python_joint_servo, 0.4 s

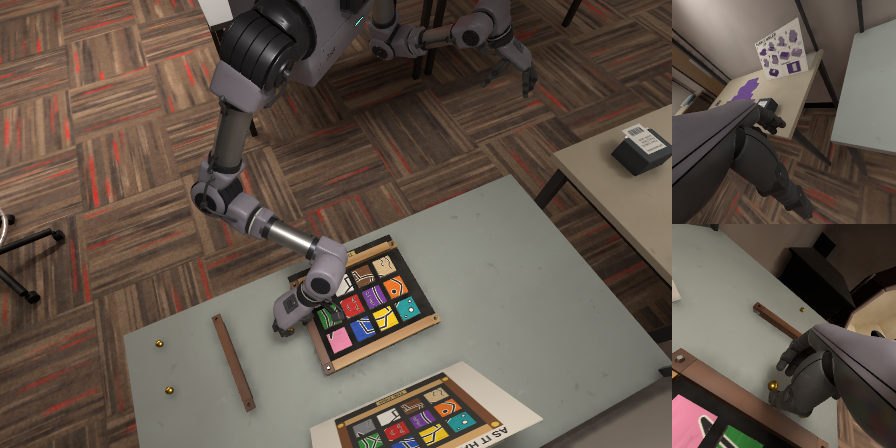R joints -24 24 103 -5 -102 130, 203 -496 78, 1 0 -100, -57 -82 -1, 29, tips 15 24 124, 22 68 125, 5 69 125, -12 42 60, -27 39 54. L joints -7 20 133 9 -90 22, 411 341 277, 0 0 -100, -98 -18 0, 96, tips 15 12 123, 26 -105 124, 5 -106 125, -16 -106 122, -40 -102 103. Torso joints 612. Base. Camera 447 -632 1031, -28 41 -87, 87 50 -5
right.servo_j([-0.416, 0.427, 1.800, -0.090, -1.785, 2.274])
right.gripper.move(0.029)
right.move_thumb(0.015, 0.024, 0.124)
right.move_index(0.022, 0.068, 0.125)
right.move_middle(0.005, 0.069, 0.125)
right.move_ring(-0.012, 0.042, 0.060)
right.move_little(-0.027, 0.039, 0.054)
left.servo_j([-0.121, 0.355, 2.326, 0.155, -1.562, 0.387])
left.gripper.move(0.096)
left.move_thumb(0.015, 0.012, 0.123)
left.move_index(0.026, -0.105, 0.124)
left.move_middle(0.005, -0.106, 0.125)
left.move_ring(-0.016, -0.106, 0.122)
left.move_little(-0.040, -0.102, 0.103)
torso.move(0.612)
base.move(0.000, 0.000, 0.000)

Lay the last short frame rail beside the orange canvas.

right.servo_j([-0.742, 0.819, 1.823, 0.250, -1.513, 2.501])
right.gripper.move(0.033)
right.move_index(0.023, 0.070, 0.125)
right.move_middle(0.005, 0.071, 0.125)
right.move_ring(-0.012, 0.041, 0.065)
right.move_little(-0.027, 0.038, 0.059)
left.servo_j([-0.120, 0.355, 2.326, 0.154, -1.562, 0.387])
